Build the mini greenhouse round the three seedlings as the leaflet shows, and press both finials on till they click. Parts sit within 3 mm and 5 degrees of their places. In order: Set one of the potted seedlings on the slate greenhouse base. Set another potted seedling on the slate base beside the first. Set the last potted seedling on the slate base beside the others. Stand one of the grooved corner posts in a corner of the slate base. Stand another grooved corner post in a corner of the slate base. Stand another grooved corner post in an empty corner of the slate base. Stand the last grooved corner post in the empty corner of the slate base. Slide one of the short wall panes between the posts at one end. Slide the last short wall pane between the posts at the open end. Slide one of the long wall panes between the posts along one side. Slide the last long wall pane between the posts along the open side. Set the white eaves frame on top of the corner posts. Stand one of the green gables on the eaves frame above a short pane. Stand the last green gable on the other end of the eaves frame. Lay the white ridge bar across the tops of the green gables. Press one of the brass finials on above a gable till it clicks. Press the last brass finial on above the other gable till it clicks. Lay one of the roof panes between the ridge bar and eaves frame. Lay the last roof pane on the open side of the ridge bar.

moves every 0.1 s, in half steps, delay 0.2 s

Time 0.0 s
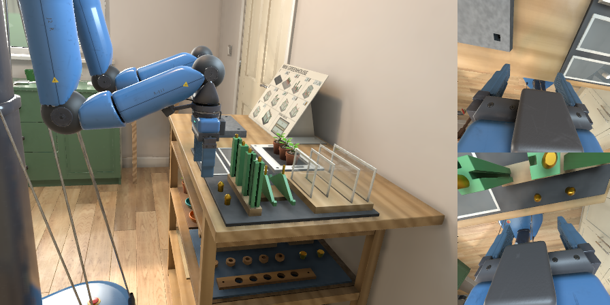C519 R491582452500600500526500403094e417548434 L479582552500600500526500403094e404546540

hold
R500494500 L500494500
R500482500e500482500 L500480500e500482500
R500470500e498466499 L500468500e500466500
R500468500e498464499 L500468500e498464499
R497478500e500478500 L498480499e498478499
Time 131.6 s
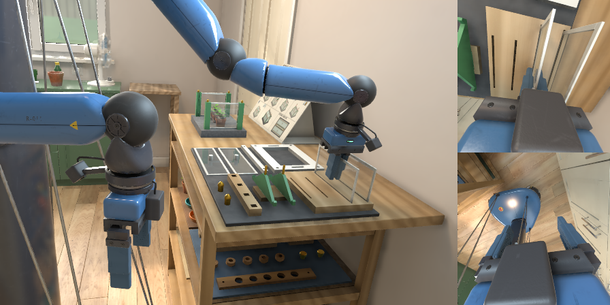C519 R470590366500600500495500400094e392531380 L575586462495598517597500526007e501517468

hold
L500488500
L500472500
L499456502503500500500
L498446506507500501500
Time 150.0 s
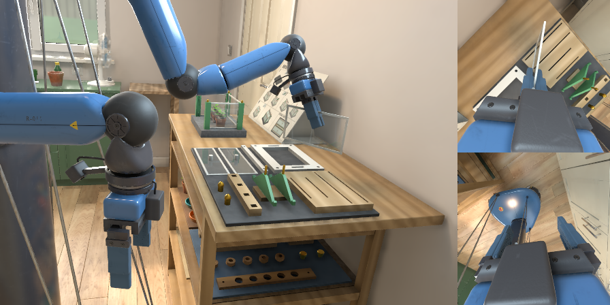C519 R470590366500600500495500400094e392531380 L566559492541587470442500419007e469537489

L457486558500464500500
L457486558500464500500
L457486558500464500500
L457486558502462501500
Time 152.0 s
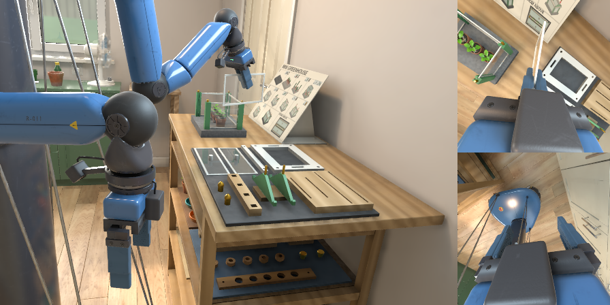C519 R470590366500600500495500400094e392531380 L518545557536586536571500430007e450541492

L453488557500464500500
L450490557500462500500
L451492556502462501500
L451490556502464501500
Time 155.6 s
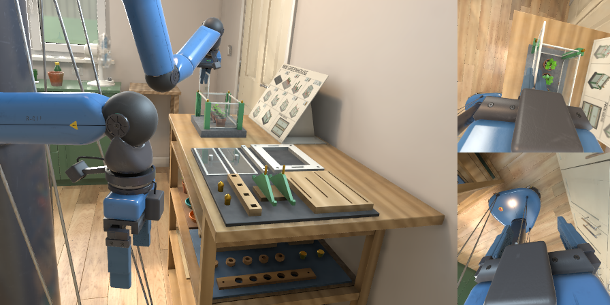C519 R470590366500600500495500400094e392531380 L478552603487586548597500526007e454536510

hold
hold
L501512498
L501526498
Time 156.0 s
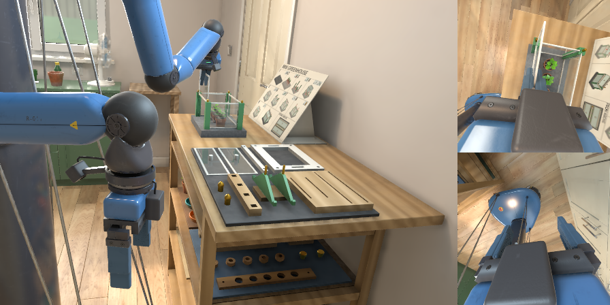C519 R470590366500600500495500400094e392531380 L478553603487586548597500526007e454536510

L500540500
L498550499
L498556499
L500554500
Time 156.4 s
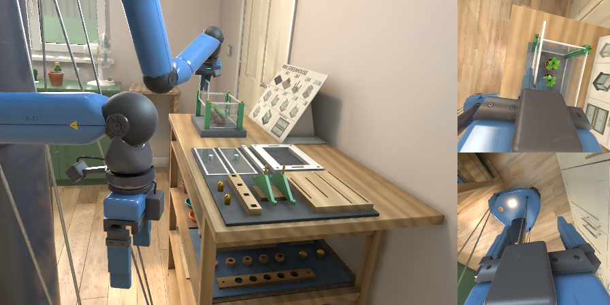C519 R470590366500600500495500400094e392531380 L478561603486586548596500526007e453537507

L500552500
L501550498
L501538498
L500526500
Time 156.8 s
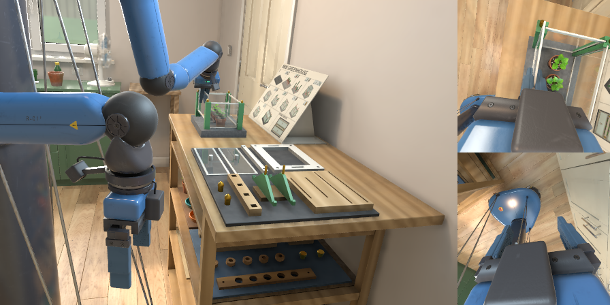C519 R470590366500600500495500400094e392531380 L478573603486586548596500526007e451538505

L498514499
hold
hold
hold
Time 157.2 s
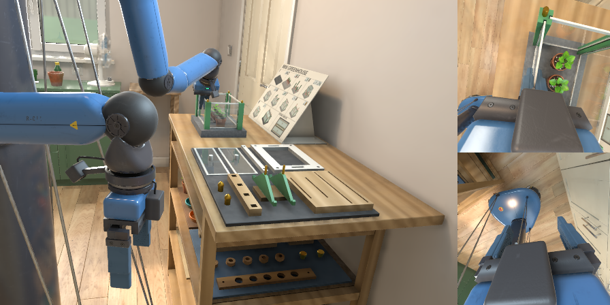C519 R470590366500600500495500400094e392531380 L478577603487587548596500526007e451538504

L500500500500500500511
hold
hold
hold
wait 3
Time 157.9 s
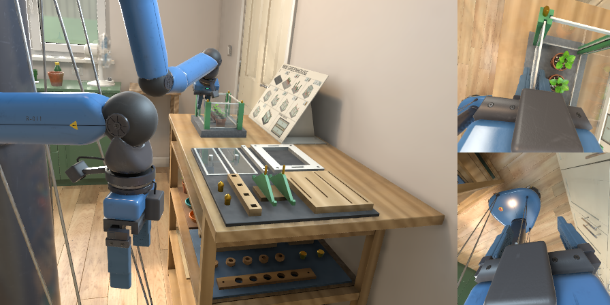C519 R470590366500600500495500400094e392531380 L478577603487587548596500526018e451538504

hold
hold
hold
hold
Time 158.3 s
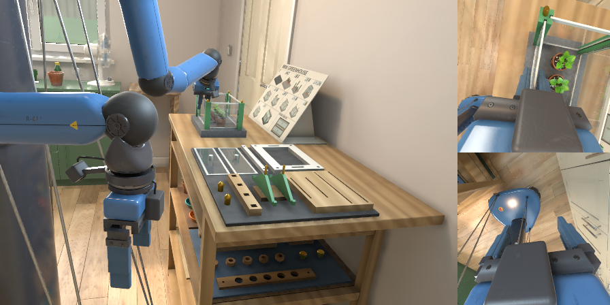C519 R470590366500600500495500400094e392531380 L478577603487587548596500526018e451538504

L501488498
L502474494
L504460490
L502452486
L503448487
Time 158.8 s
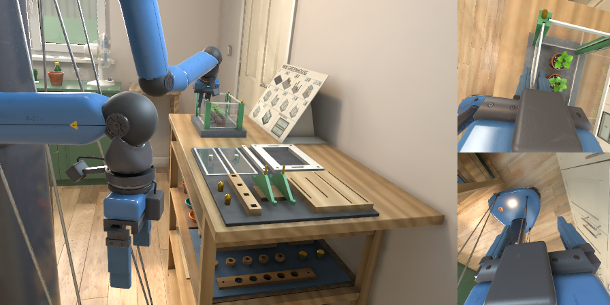C519 R470590366500600500495500400094e392531380 L479573602487587548596500526018e451538504

L504448490500500500529
L505444491
L509446492
L519464485497500500500
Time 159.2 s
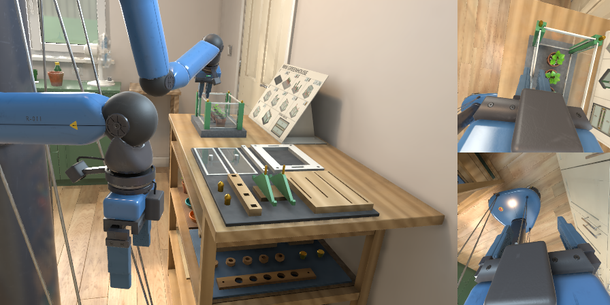C519 R470590366500600500495500400094e392531380 L479562599487586549597500526018e452538505

L530486475494500498500
L549500463491500498500
L565506450490500496500
L575512438487500497500
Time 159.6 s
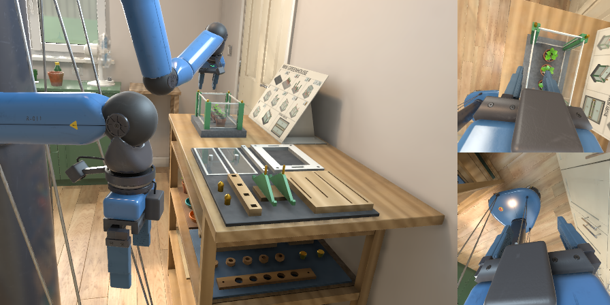C519 R470590366500600500495500400094e392531380 L484555595488588546597500526047e455537506

L581516435487500497500
L585518434487500497500
L584518432486500495500
L582522434486500495500
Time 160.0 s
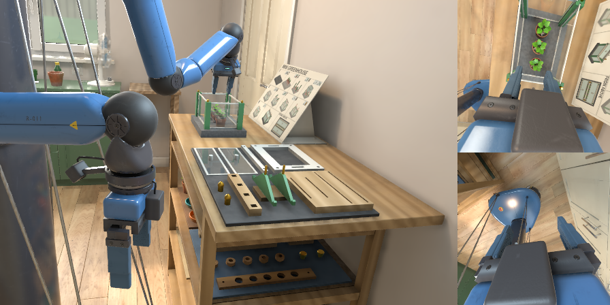C519 R470590366500600500495500400094e392531380 L501558581490592538597500526047e460536504

L582526434486500495500
L582530434486500495500
L581534435487500494500
L580536437488502495500
